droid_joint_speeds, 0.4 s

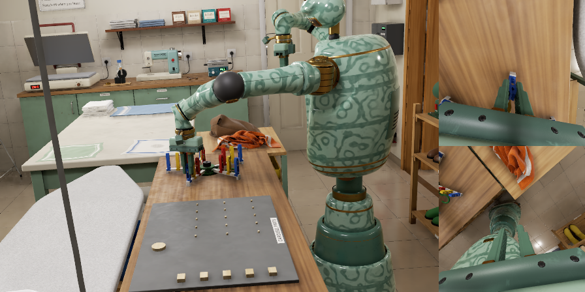R joints 132 45 -92 130 -92 113 -132, 299 -159 328, 0 0 -100, 0 -100 0, 21. L joints 102 57 -118 92 115 -80 -30, 485 365 58, 0 1 -100, 100 5 0, 12. Torso joints 368. Base. Camera -371 1798 598, 44 -86 -27, -90 -44 -7

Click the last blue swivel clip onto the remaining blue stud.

[0.00, 0.00, 0.00, 0.01, 0.00, 0.00, 0.00, 0.81, 0.04, 0.01, 0.01, 0.02, 0.03, -0.05, 0.01, 1.00, 0.001, 0.000, 0.000, 0.000]
